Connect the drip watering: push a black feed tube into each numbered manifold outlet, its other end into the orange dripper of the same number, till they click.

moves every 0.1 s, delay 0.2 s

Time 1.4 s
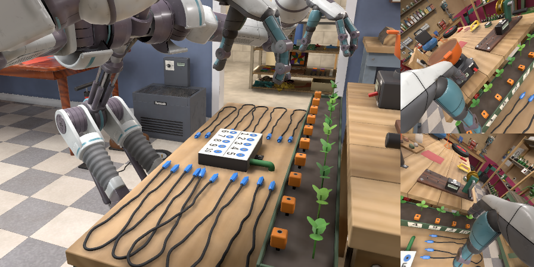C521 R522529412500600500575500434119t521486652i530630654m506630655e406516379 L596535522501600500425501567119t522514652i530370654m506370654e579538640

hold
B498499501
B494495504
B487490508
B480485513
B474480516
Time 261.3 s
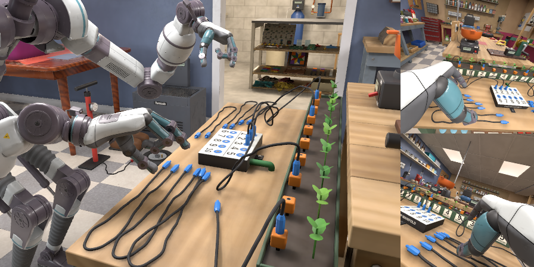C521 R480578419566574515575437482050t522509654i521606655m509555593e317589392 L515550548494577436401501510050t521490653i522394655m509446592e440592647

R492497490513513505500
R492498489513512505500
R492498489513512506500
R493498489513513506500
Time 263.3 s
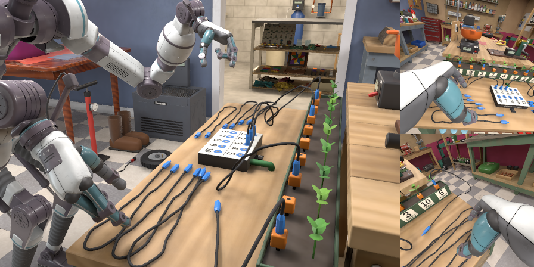C521 R462586385558574533525522406050t522509654i521606655m509555593e329607407 L515550548494577436401501510050t521490653i522394655m509446592e439592647

hold
hold
hold
R501500500
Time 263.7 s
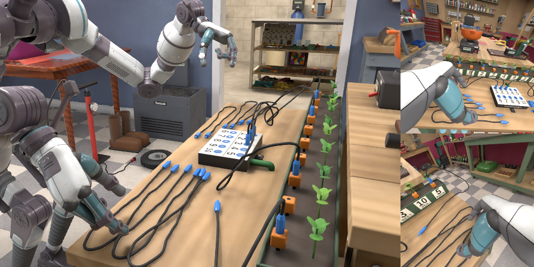C521 R462588384558575532524523406050t522509654i521606655m509555593e329607408 L515550548494577436401501510050t521490653i522394655m509446592e439592647

hold
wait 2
R501504500
R501508500
R501510500
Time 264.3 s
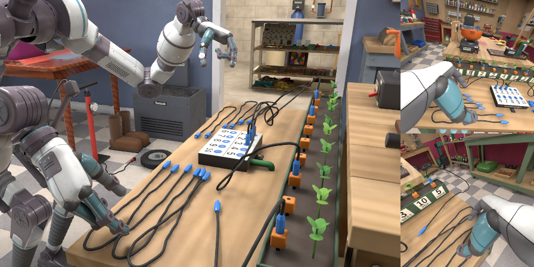C521 R462588384558575532524522406050t522509654i521606655m509555593e329607408 L515550548494577436401501510050t521490653i522394655m509446592e439592647

R501509499
R500509499
R499508497
R497505493
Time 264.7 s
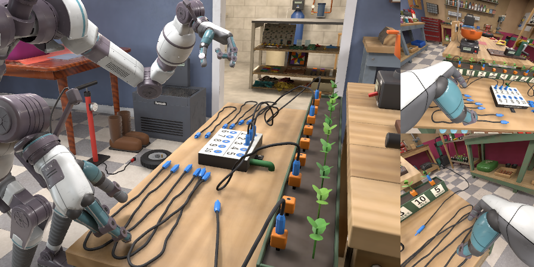C521 R462592384558575533524523406050t522509654i521606655m509555593e328608409 L515550548494577436401501510050t521490653i522394655m509446592e439592647

R496504488
R493503482i498504500
R491503477
R491503475i498506500
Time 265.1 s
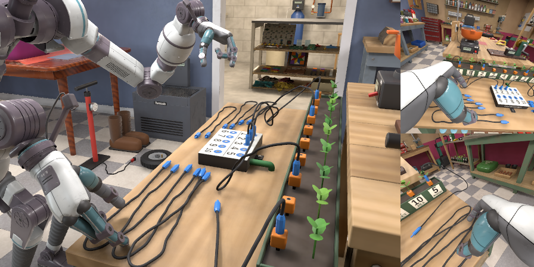C521 R461593381558575532524522405048t522509654i523602655m509555593e326608409 L515550548494577436401501510050t521490653i522394655m509446592e439592648

R491503474i497507499
R490503474i497508499
R490503475i497508499
R492501478
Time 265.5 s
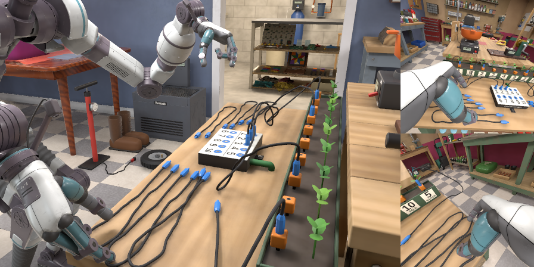C521 R457593371558575532524522406049t522509654i522604655m509555593e323606407 L515550548494577436401501510050t521490653i522394655m509446592e439592647

R493499481
R495499487i501498500
R497499492i502497501
R499496498i502497501
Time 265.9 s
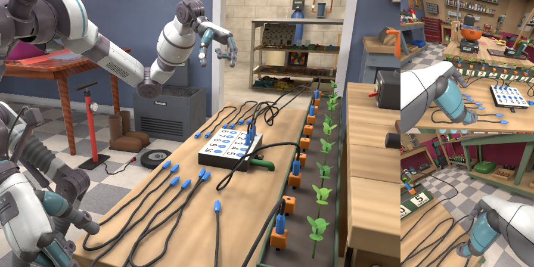C521 R454594362558575533524523406052t522509654i520610654m509555593e321604405 L515550548494577436401501510050t521490653i522394655m509446592e439592647

R501489502
R503480507i500499500
R503475509e507491490
R502482506
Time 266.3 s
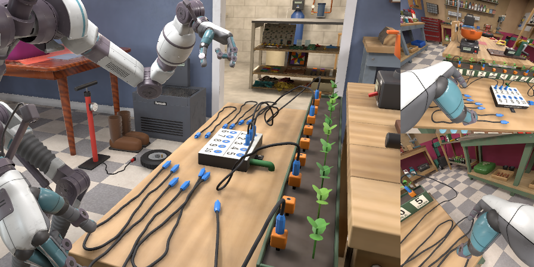C521 R454590361558575533524523406051t522509654i522607655m509555593e321603404 L515550548494577436401501510050t521490653i522394655m509446592e439592647

hold
hold
hold
R505489509
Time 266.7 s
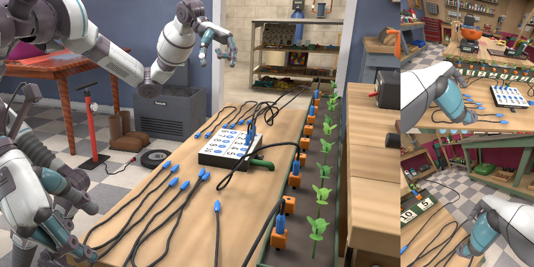C521 R454584363558575532524522405051t522509654i521606655m509555593e323600401 L515550548494577436401501510050t521490653i522394655m509446592e440592647

R510479519
R517480532500498500500
R522488543500496500500
R525492548500495500500
